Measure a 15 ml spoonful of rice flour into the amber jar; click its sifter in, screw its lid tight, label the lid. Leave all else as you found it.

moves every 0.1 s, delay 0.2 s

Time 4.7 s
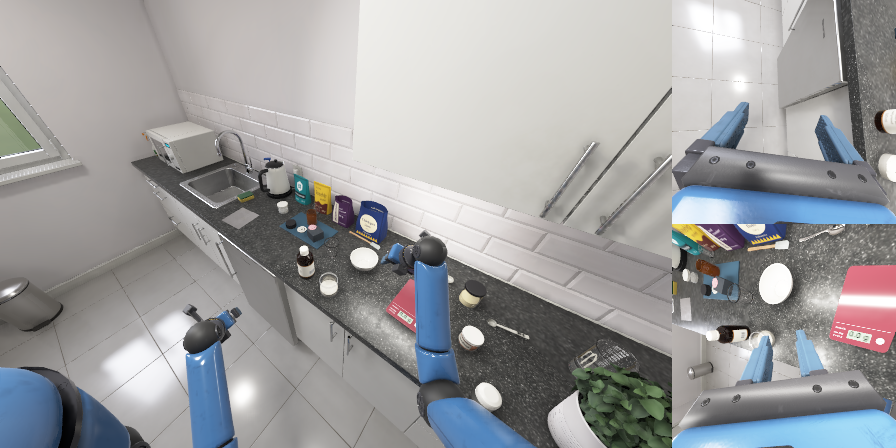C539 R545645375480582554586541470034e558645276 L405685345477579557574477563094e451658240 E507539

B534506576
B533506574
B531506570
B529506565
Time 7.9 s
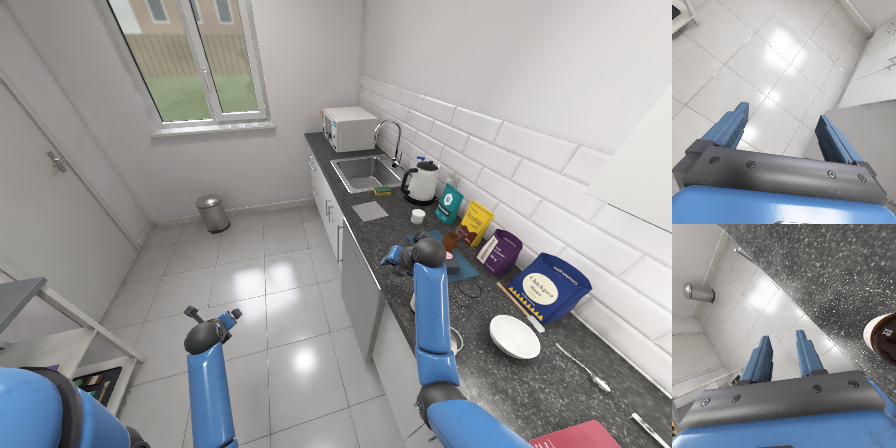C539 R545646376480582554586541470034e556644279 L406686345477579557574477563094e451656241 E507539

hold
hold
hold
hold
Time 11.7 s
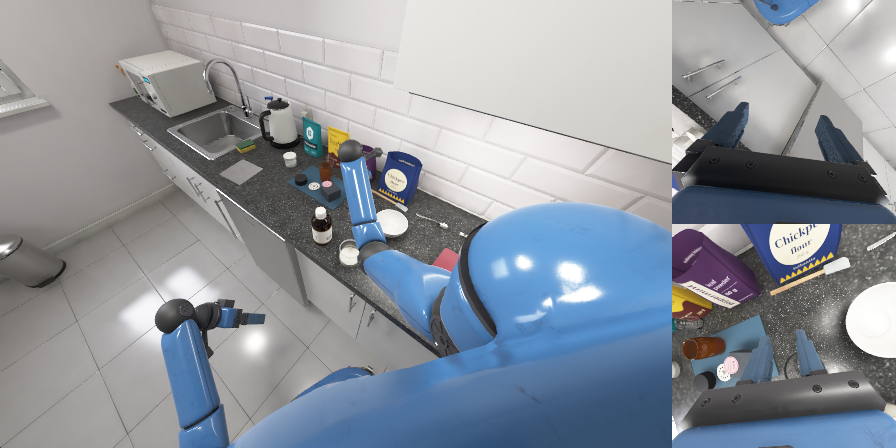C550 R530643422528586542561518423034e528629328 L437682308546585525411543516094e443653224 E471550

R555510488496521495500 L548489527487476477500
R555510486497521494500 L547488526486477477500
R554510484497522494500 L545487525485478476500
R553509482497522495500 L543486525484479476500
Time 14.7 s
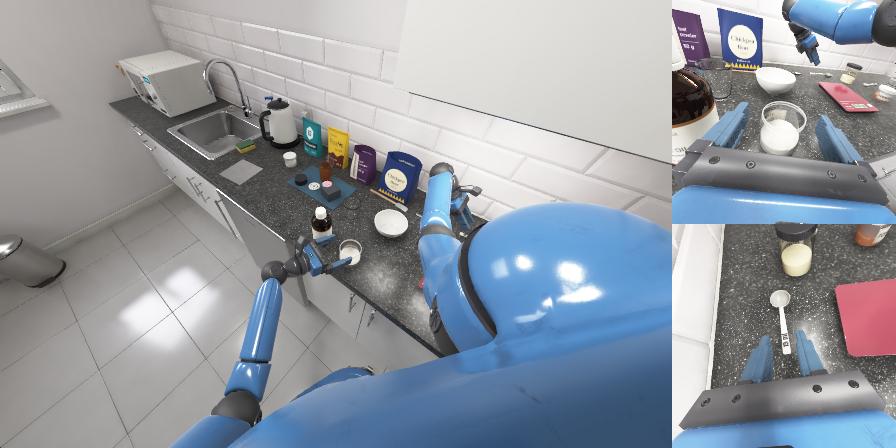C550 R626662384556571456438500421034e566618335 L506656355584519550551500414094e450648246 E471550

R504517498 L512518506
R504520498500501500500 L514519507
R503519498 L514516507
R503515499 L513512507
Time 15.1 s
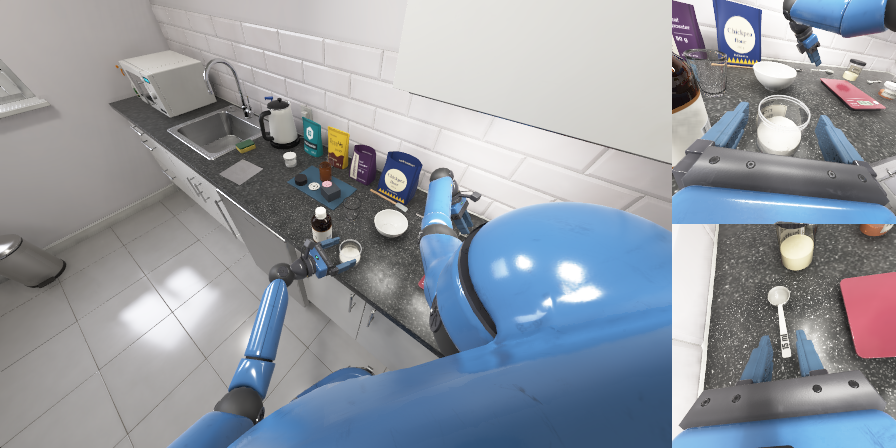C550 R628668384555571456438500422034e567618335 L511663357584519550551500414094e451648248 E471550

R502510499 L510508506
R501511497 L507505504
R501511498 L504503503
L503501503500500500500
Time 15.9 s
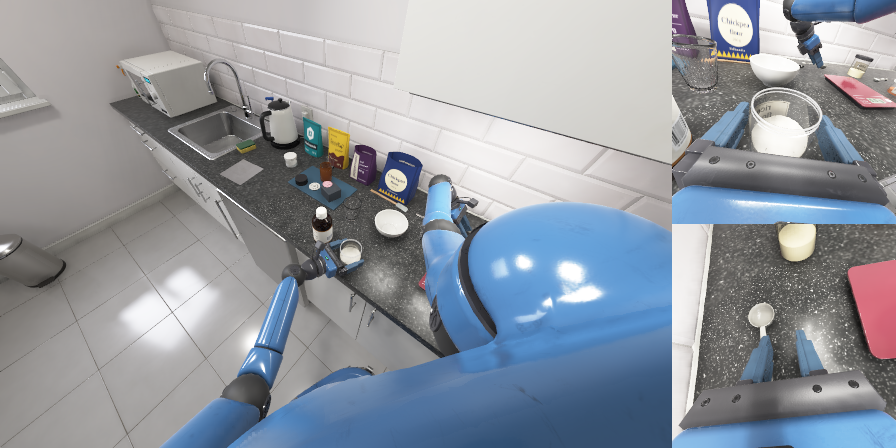C550 R629673384556570457437503423034e569615337 L518669361585519550551500414094e455645254 E471550

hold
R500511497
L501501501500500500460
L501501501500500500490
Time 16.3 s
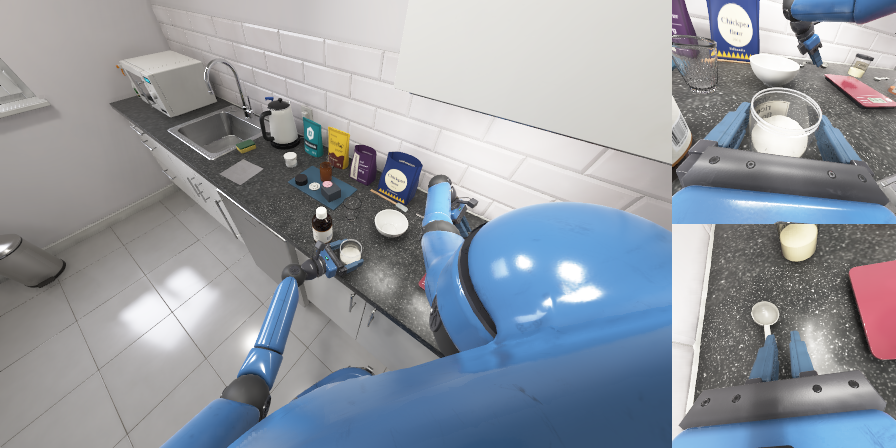C550 R629674384557570457437502422013e569616337 L518669361584519550551501414083e455645254 E471550

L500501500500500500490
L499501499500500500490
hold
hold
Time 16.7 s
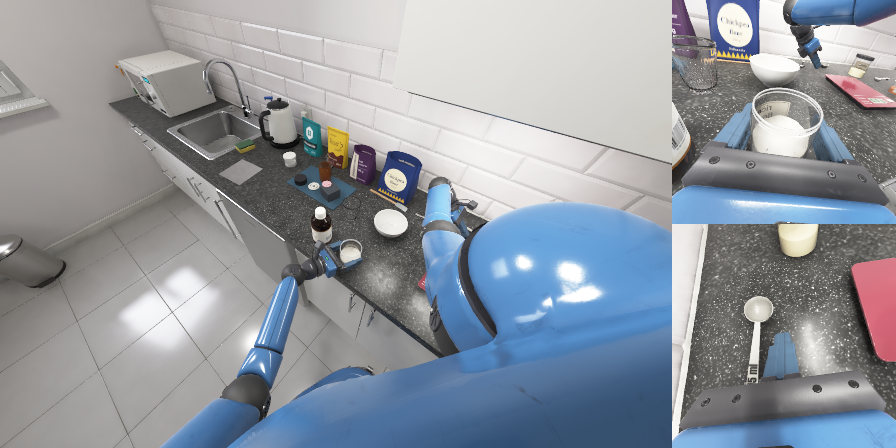C550 R629676383555571456437500422000e568616336 L517669360584519550551500414077e454645253 E471550

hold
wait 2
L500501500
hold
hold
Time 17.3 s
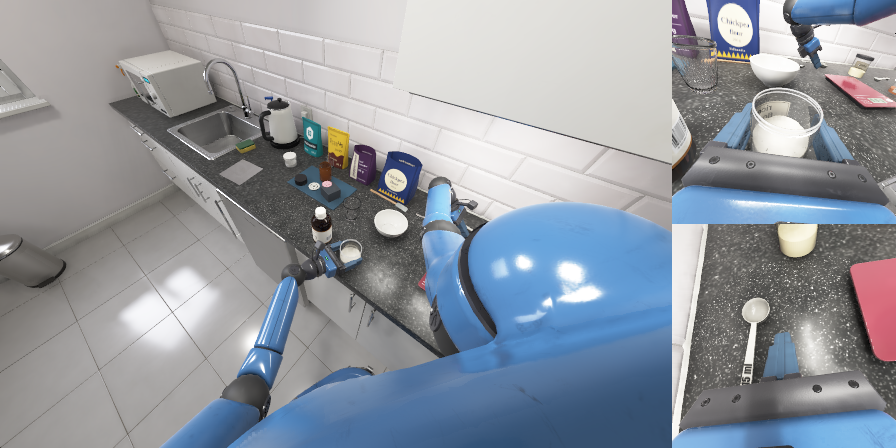C550 R629676383555571456437500422000e568616336 L517669360584519550551500414077e454645253 E471550

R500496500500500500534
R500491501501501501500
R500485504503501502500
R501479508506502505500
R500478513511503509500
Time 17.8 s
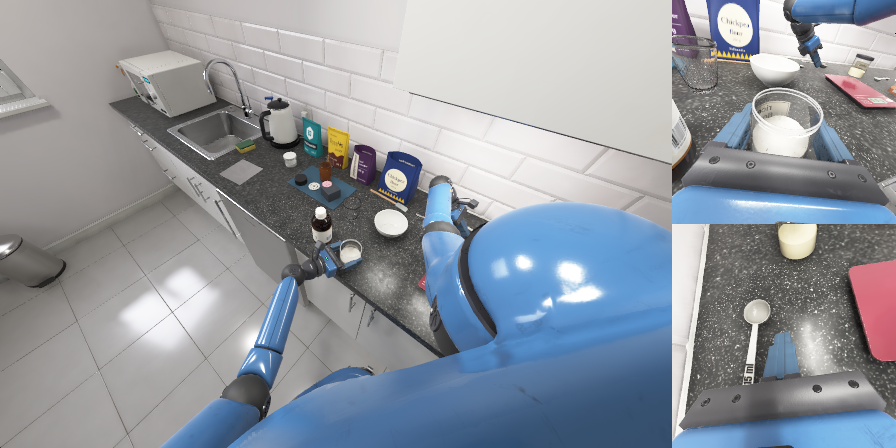C550 R629674383555571456437500422000e568616336 L517669360584519550551500414077e454645253 E471550

R500479519515504514500
R499485521518506519500
R499490521519507523500
R498495518519506524500
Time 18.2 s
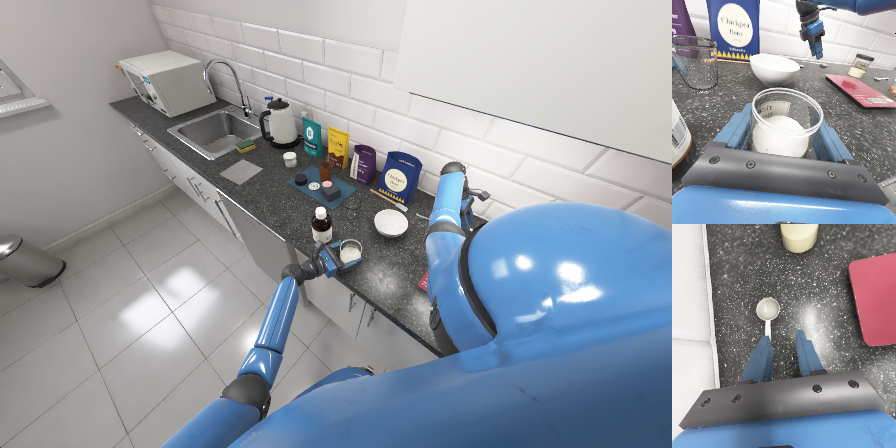C550 R629665389542584466434504425034e572615335 L517669360584519550551500414077e454645253 E471550

R499497515520505524500
R500499511519504521500
R501499509517503516500
R501500506513502511500
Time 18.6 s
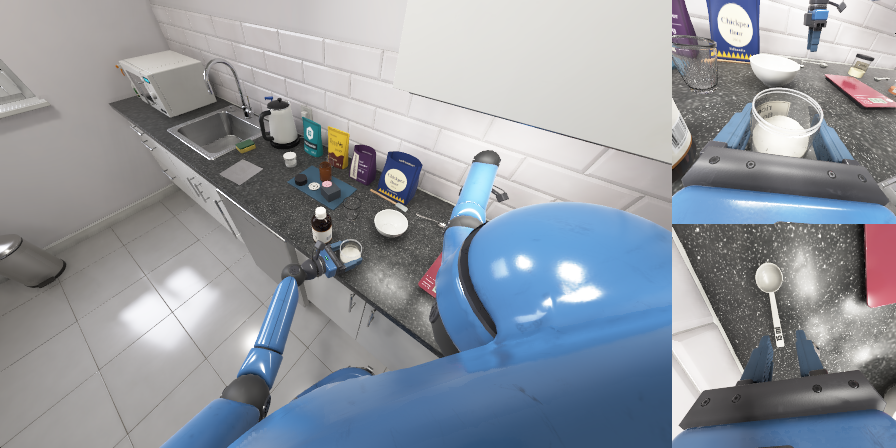C550 R628662397507599491426499432034e582610334 L517669360584519550551500414077e454645253 E471550

R502499504509501507500
R501500502505500503500
hold
hold
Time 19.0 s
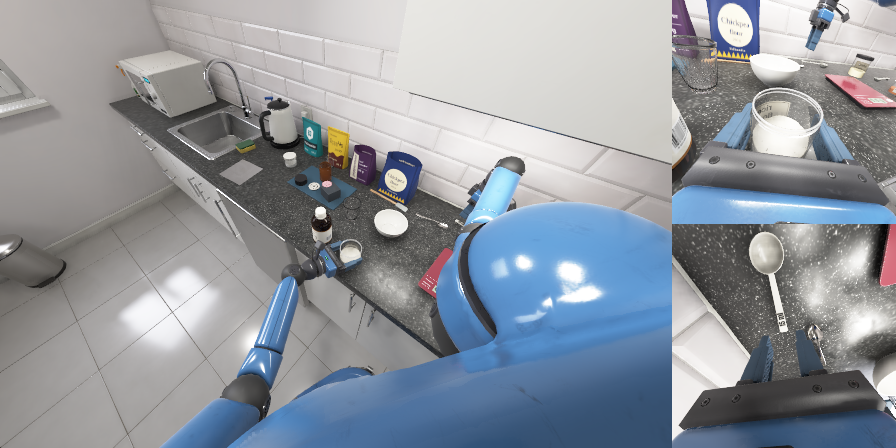C550 R629661400489599512424499435034e588611329 L517669360584519550551500414077e454645253 E471550

hold
hold
R500504500
R500509500
R500515500
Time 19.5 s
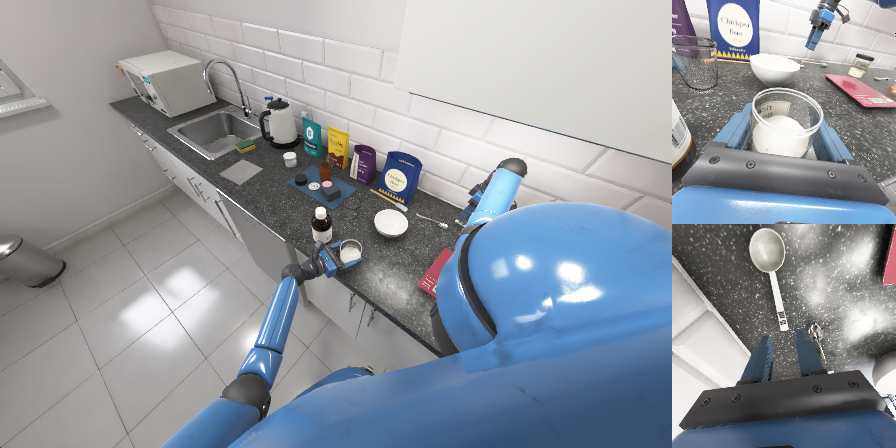C550 R629662400488598513424500435034e588612329 L517669360584519550551500414077e454645253 E471550

R500521500
R499524500
R499525500500499500500
R497521498499495499500
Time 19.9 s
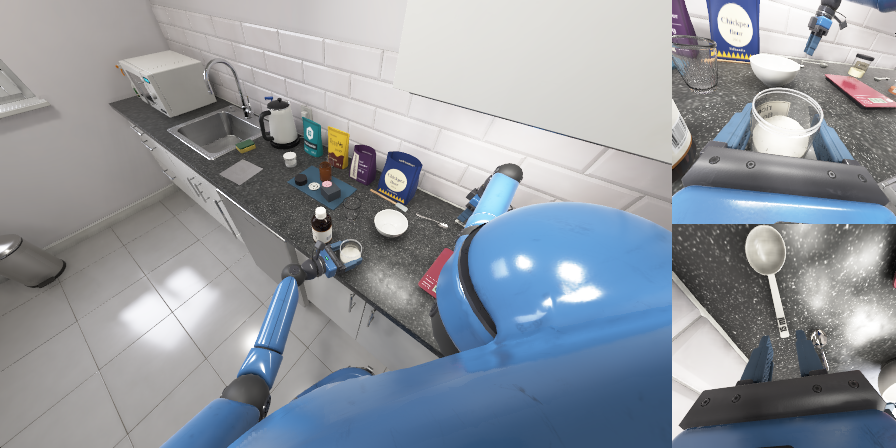C550 R629668400488598513424500435034e588612328 L517669360584519550551500414077e454645253 E471550

R494515494498491497500
R492508491496487495500
R491504489494484493500
R493501489493484489500
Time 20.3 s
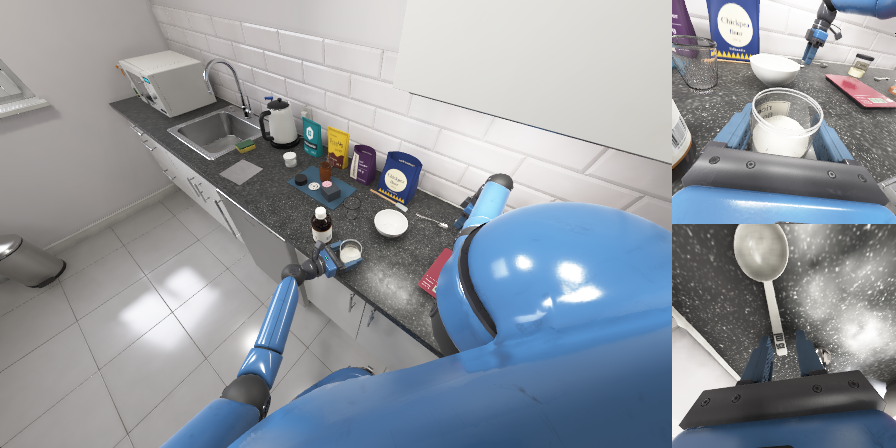C550 R627677399489599511429500429034e586614328 L517669360584519550551500414077e454645253 E471550

R495500489491486486500
R496499491490489484500
R497499492490490482500
R498499494489493481500
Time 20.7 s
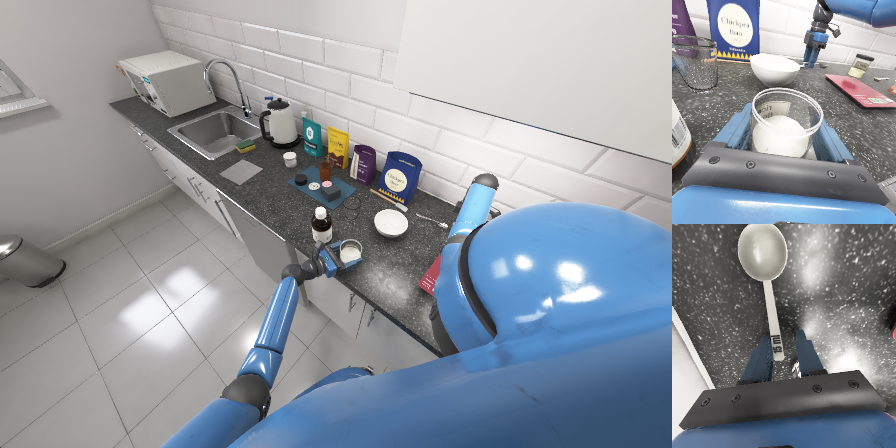C550 R624678394504600499448501415034e580620327 L517669361584519550551500414077e454645253 E471550

R499498496489496481500
R500498498490498480500
R500499499491499479500
R500498500491500480500
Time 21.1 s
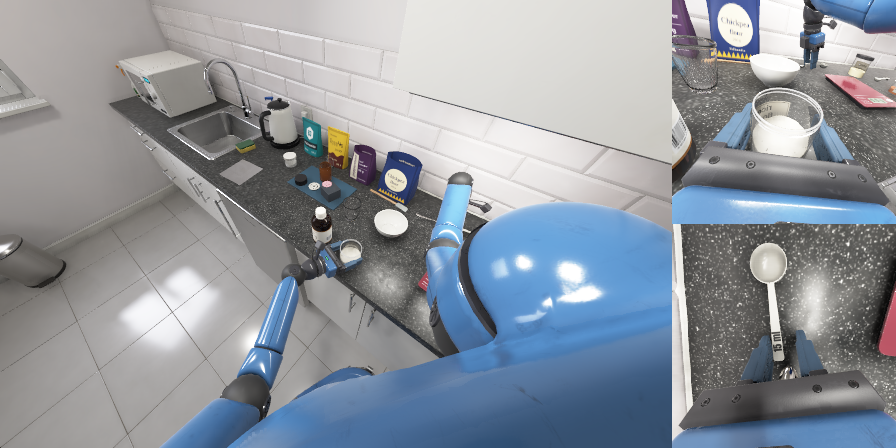C550 R624677391532593485458500409034e570625328 L517669361584519550551500414077e454645253 E471550

R500497500492500482500
R500497501494500486500
R500498500496500491466
hold
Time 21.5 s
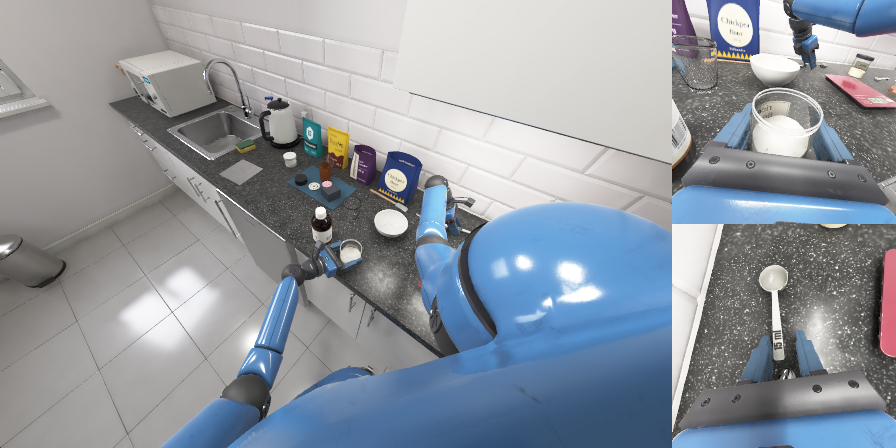C550 R624677391559577474459500409034e564624331 L517669360584519550551500414077e454645253 E471550

hold
R500500500500500500500
hold
hold
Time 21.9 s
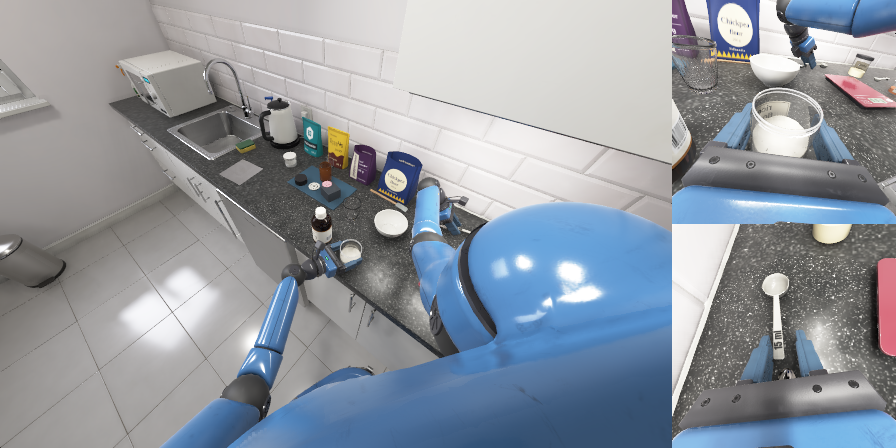C550 R624676391565571471459500409033e562623332 L517669360584519550551500414077e454645253 E471550

hold
hold
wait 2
R500495500 L500496500
R500489500 L500490500
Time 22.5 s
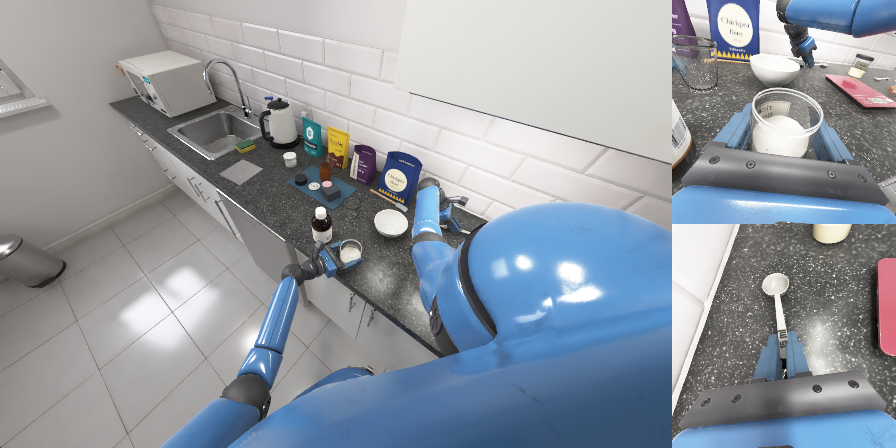C550 R624676391565571471459500409013e562623332 L517669360584519550551500414077e454645253 E471550

R499481500 L500480500
R497475501500499499500 L500472498499500501500
R488472505500498498500 L500464496499500503500
R477473510500497496500 L500459495498501505500
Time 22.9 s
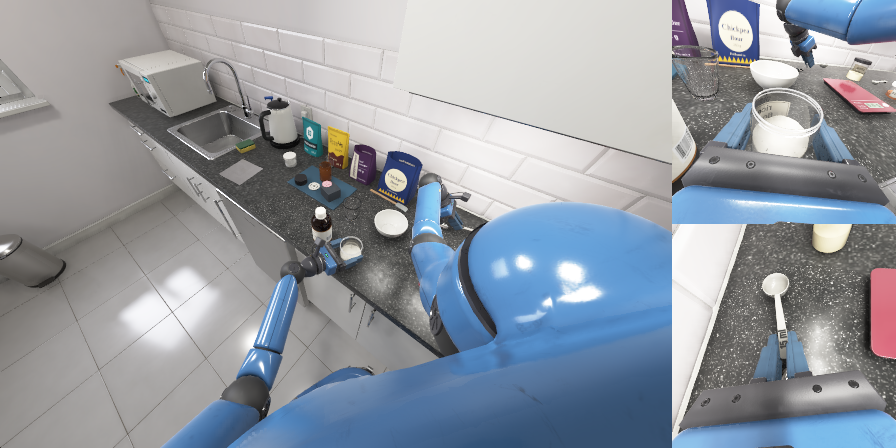C550 R623670391565571471459501409013e562624331 L517663360584520550551500414077e454646252 E471550

R464478517502495494500 L498456496498501508500
R454484522504494494500 L494455497498501510500
R448486525507495494500 L489456498497502511500
R447487526511497495500 L483458501497502511500
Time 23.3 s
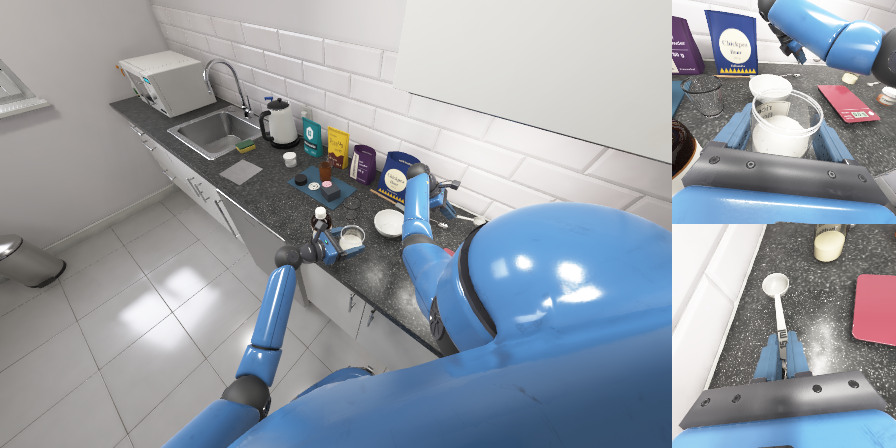C550 R611659397571567477465505406013e556625332 L517645359582529549550503414077e454645253 E471550

R446489527515499497500 L477461505497501512500
R446490529518501500500 L471466509497500513500
R448491531522505504500 L466472514497499512500
R451493531525508507500 L462478518498498512500
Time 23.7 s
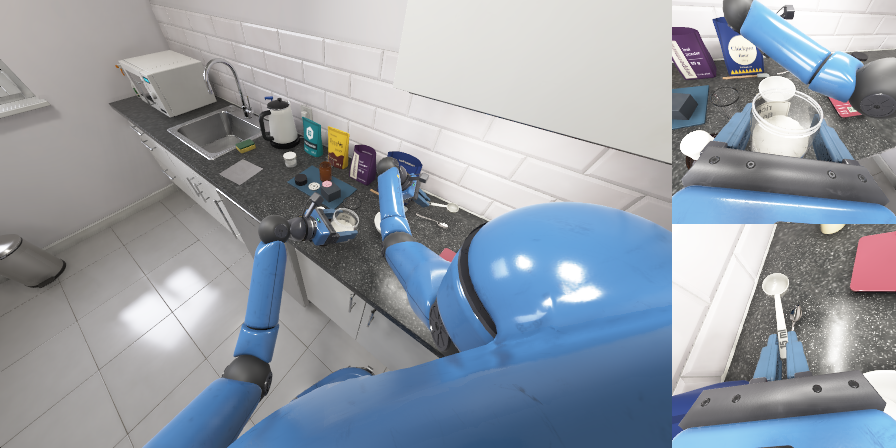C550 R587654409576565492469525408013e544625333 L508627360576546546548508412077e454640262 E471550

R455494531526511511500 L459486521499497511500
R459495530527514514500 L458493523500496510500
R464495528526517517500 L458499526501495510500
R469495526524519519500 L459505528502494510500
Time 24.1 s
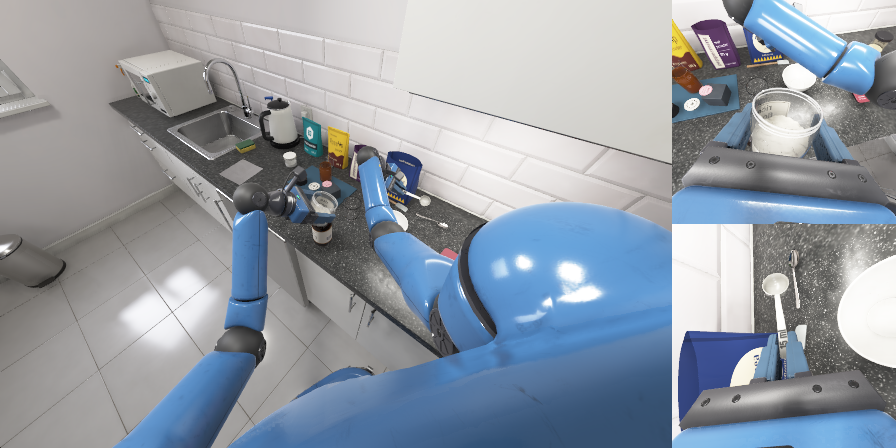C550 R566651423567574509452552429013e535619338 L491619368565560547549514414077e451631275 E471550

R472495524521520520500 L461511529504493509500
R475495522519521520500 L463516530505492508500
R477493520517523521500 L465520531506491507500
R478492518515524522500 L468523531507490507500
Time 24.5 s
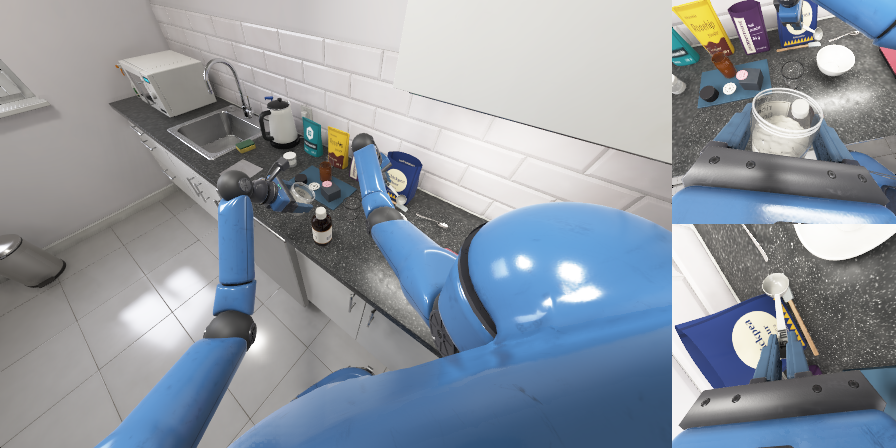C550 R552649434549585519421552467013e533611343 L473622381552566555554524419077e445626281 E471550

R479491516513524522500 L471527531508489506500
R481491514511525522500 L474530531509489506500
R481490513509526522500 L478532531511489506500
R480488511508526523500 L481534530512489506500
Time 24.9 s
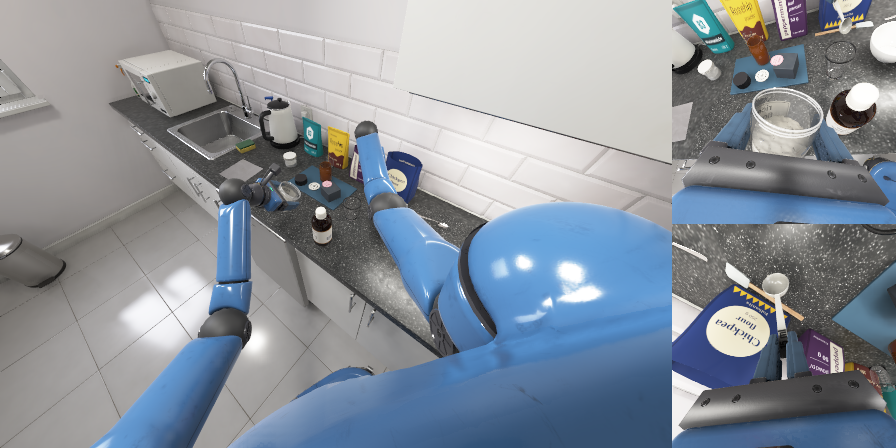C550 R542646442527593525404526509013e534603348 L459633395536564568562537431077e443625281 E471550

R480487510506526523500 L484536529512488506500
R480487508503526523500 L487536528512488506500
R479487506501526523500 L491534525512489506500
R478487504499526523500 L493530521512491505500
